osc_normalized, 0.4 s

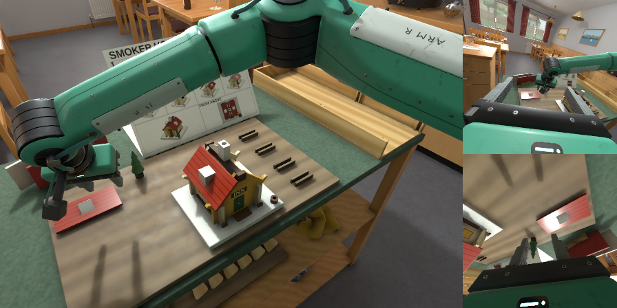R 716 -4 114, 31 -29 -90, 62 78 -4, 48. L 513 219 317, 82 -57 -7, -57 -82 8, 110. Base. Camera 254 121 525, 51 -57 -64, -75 -66 -1

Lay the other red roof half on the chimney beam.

[0.200, 0.171, -0.125, 0.055, 0.035, 0.428, 0.13, 0.000, 0.000, 0.000, 0.000, 0.000, 0.000, -1.00, 0.000, 0.000, 0.000]
